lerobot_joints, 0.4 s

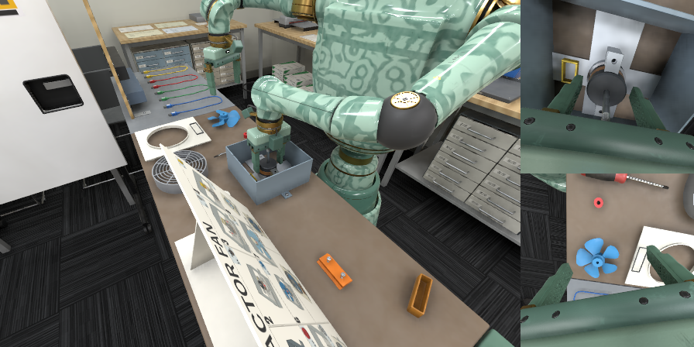R joints 109 91 -105 136 -126 106 -90, 312 -370 180, -1 0 -100, 98 20 -1, 110. L joints 77 -4 -96 86 -143 102 -43, 379 -91 45, 1 1 -100, -98 21 -1, 70. Torso joints 325. Base. Camera 759 293 491, -50 -55 -67, -74 68 -1
{"right_j1.pos": 108.6, "right_j2.pos": 91.3, "right_j3.pos": -104.7, "right_j4.pos": 136.4, "right_j5.pos": -126.1, "right_j6.pos": 106.4, "right_j7.pos": -90.2, "right_grip.pos": 100, "left_j1.pos": 76.8, "left_j2.pos": -3.5, "left_j3.pos": -95.8, "left_j4.pos": 85.6, "left_j5.pos": -142.7, "left_j6.pos": 102.1, "left_j7.pos": -42.6, "left_grip.pos": 63, "t1.pos": 324.8, "forward.pos": 0.0, "left.pos": 0.0, "turn_left.pos": 0.0}

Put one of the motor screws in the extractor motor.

{"right_j1.pos": 108.6, "right_j2.pos": 91.2, "right_j3.pos": -104.7, "right_j4.pos": 136.4, "right_j5.pos": -126.1, "right_j6.pos": 106.4, "right_j7.pos": -90.1, "right_grip.pos": 100, "left_j1.pos": 86.4, "left_j2.pos": -0.4, "left_j3.pos": -91.6, "left_j4.pos": 93.0, "left_j5.pos": -136.7, "left_j6.pos": 108.8, "left_j7.pos": -43.4, "left_grip.pos": 63, "t1.pos": 324.9, "forward.pos": -0.1, "left.pos": 0.0, "turn_left.pos": 0.0}
